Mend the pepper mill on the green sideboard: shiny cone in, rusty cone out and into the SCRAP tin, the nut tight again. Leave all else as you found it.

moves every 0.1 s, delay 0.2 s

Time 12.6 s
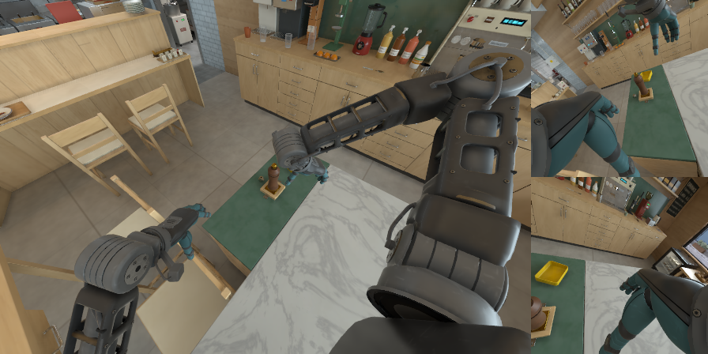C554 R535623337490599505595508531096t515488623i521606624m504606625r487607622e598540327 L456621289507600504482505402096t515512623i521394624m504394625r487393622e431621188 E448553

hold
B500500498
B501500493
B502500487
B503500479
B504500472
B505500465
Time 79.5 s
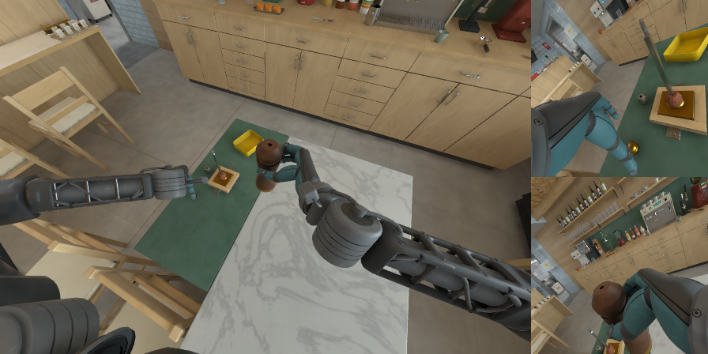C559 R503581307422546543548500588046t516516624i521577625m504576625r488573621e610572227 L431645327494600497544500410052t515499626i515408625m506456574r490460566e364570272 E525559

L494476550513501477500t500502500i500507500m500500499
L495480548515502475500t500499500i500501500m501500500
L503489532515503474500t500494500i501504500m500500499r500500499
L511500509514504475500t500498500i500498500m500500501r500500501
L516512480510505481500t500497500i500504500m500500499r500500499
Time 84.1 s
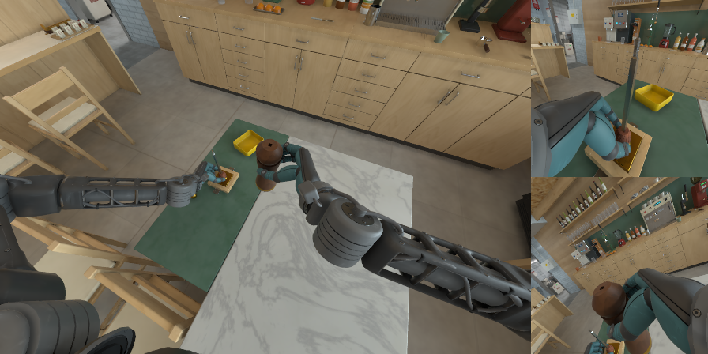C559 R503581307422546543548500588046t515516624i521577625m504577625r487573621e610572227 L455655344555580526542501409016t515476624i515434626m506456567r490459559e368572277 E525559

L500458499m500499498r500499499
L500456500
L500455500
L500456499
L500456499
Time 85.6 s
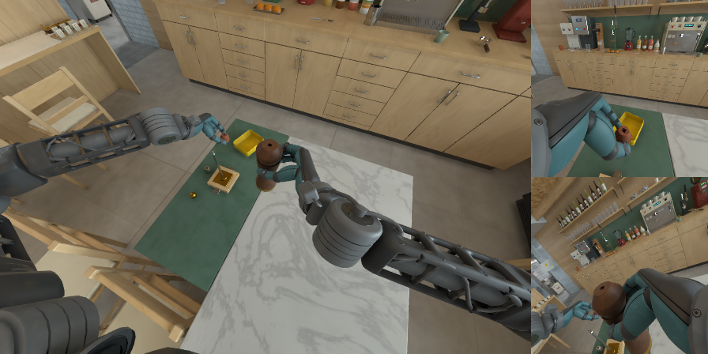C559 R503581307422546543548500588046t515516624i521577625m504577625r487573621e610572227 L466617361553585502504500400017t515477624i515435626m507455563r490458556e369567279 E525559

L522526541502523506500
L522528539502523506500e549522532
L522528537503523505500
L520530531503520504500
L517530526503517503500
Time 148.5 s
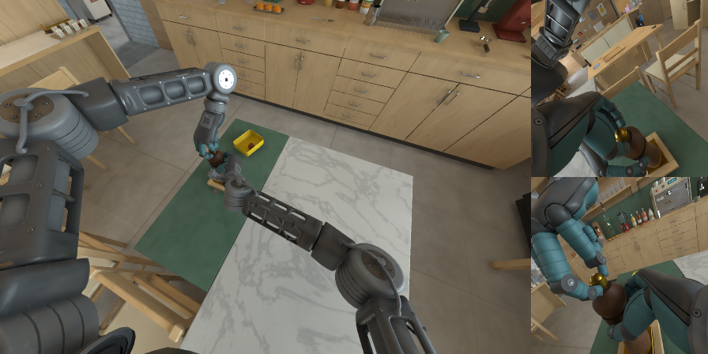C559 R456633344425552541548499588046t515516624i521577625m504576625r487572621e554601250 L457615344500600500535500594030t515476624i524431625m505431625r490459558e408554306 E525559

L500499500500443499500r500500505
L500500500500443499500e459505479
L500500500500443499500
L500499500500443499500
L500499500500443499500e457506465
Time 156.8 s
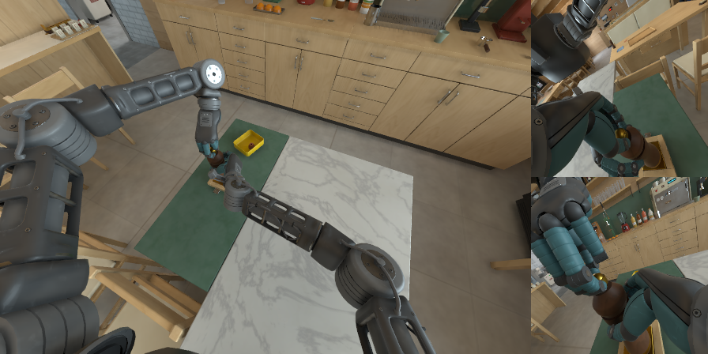C559 R456633344425552541548500588046t515516624i521577625m503576625r487572621e554601250 L456616344500600500517500599016t518470624i524440625m506438625r489457555e404558305 E525559

hold
L500500500500502500500
hold
Rt500514498i499493499m501497500r501498500 Lt493489497i500505498m500506498
Rt500505500i500498500m500499500r500499500 Lt497496499i500502499m500502499
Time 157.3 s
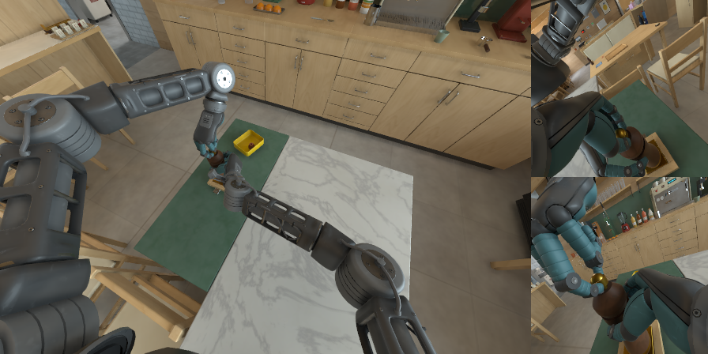C559 R456633344425552541548499588046t515516624i521577625m503576625r487572621e554601250 L456615344500600500541500591016t519470624i523440625m506438625r489457555e407557306 E525559

Rt500499500i500501500m500501500r500501500 Lt500501500i500499500m500499500
Rt500497500i500503500m500503500r500503500 Lt499503500i499496500m500497500
Rt500496500i500505500m500505500r500506500 Lt498505500i499495500m500495500
Rt501484500i500517500m500516500r500519500 Lt496518500i501480500m501482500r500502504
Rt501478500i500519501m500522500r500524501 Lt496523500i500474500m501477500r501503506
Rt500483499i500514500r500522500 Lt497517500i500481500m501483500r501503507
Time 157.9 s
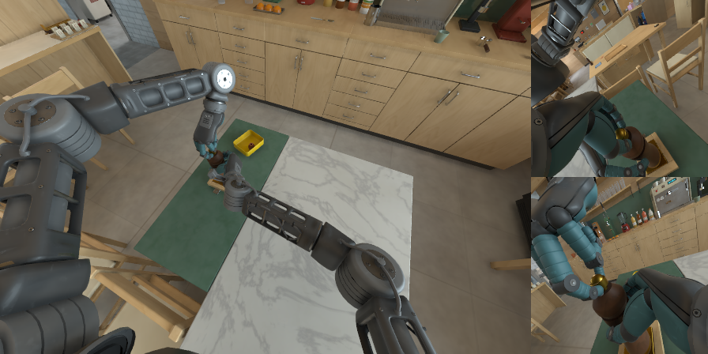C559 R456633344425552541548499588055t514511624i521581625m504581626r487577622e554601250 L456615344500600500542500591025t519474624i523435625m505433625r489457555e407556306 E525559

Rt500492499i500508499 Lt498507500i500492500r500501506
Rt500499500 Lr500500504
Li500501500r500500503
hold
Lr500500501
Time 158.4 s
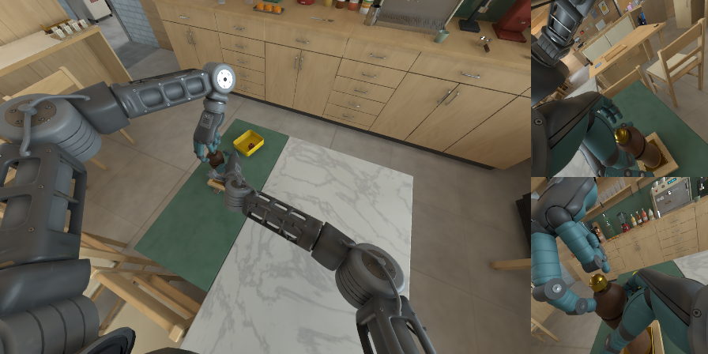C559 R456633344425552541548499588095t515491624i521602625m504601626r487602622e554601250 L456615344500600500542500591065t515493624i524413626m506413625r490460565e407556306 E525559

hold
L500498500
L500489500e501487498
L500478500e502479497
L498471501e502473495
R501499500 L494472502500497501500e502473494
R508495495 L491477502501487503500e499479494
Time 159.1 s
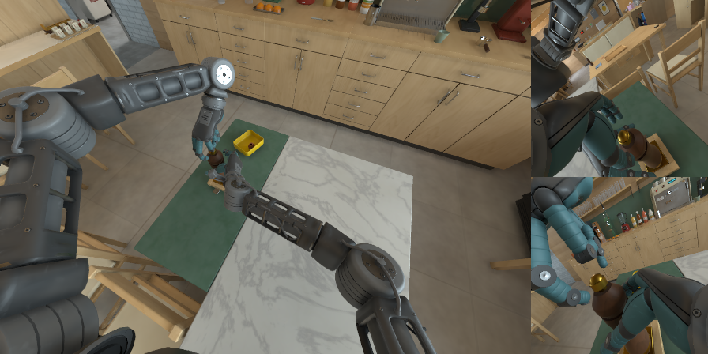C559 R456633344425552541548499588095t515492624i521602625m504601626r487602622e554601250 L456611344500600500542500591065t515493624i524413625m506413625r490460566e408552305 E525559

R516489491 L489482502502476506500
R521485489e528491499 L486485503502468508500
R522483488 L482485505501463510500
R523482488 L479485506499462510500
R523482487 L478486506498462510500e490497495
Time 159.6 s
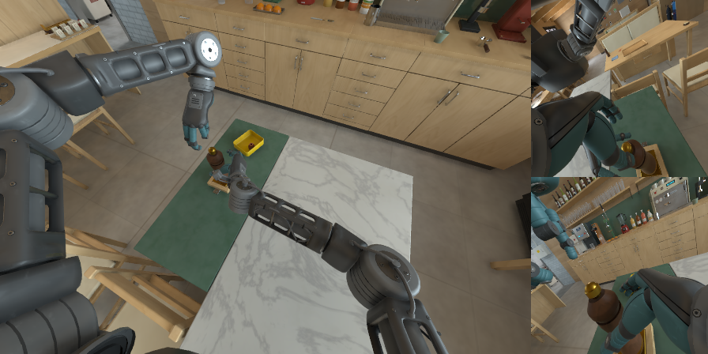C559 R462629341425552541548499588095t515492624i521602625m504601626r487602622e561600250 L451599345492600502513499599065t515493624i524413625m506413625r490460566e406544302 E525559

R526478486 L478486506496462509500
R528474486e532486493 L479485507496463509500
R524478488e527486493 L481487507495468507500e489508497
R517483492 L484490505495474506500
R508492496 L488494503496482504500
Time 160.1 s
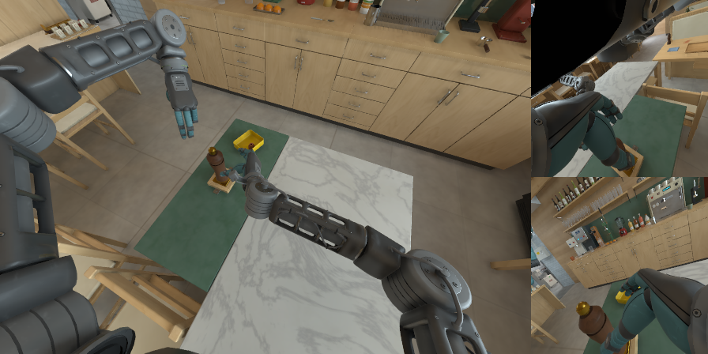C559 R475618334426552542548499588095t515492624i521602625m504601626r487602622e578595247 L439591348478597486446500584065t515493624i524413625m506413625r490460566e400543300 E525559

R502497499 L493496502498489502500
L497498501499494501500
R500500500
hold
hold
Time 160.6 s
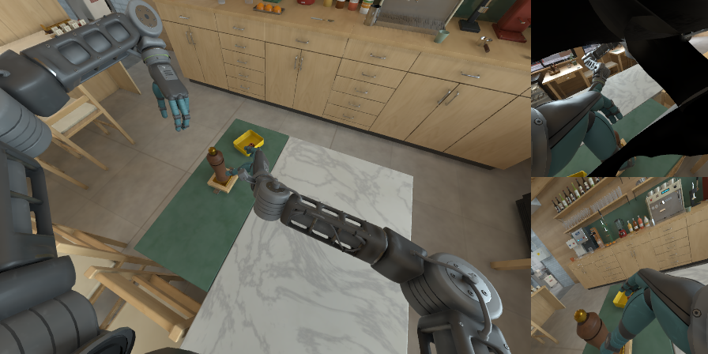C559 R480614332425552541548499588095t515492624i521602625m504601626r487602622e583592245 L434588349478594474424500565065t515493624i524413625m506413625r490460566e397546299 E525559

hold
hold
hold
hold
hold
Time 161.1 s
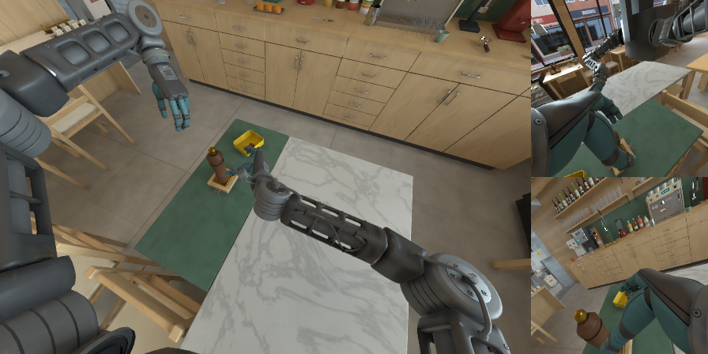C559 R480614332425552541548499588095t515492624i521602625m504601626r487602622e583592245 L434588349478594474423500564065t515493624i524413625m506413625r490460566e396546299 E525559

hold
hold
hold
hold
hold
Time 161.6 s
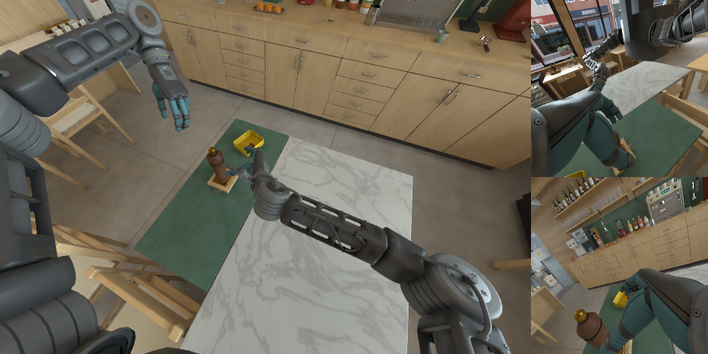C559 R480614332425552541548499588095t515492624i521602625m504601626r487602622e583592245 L434588349478594474423500564065t515493624i524413625m506413625r490460566e397546299 E525559

done
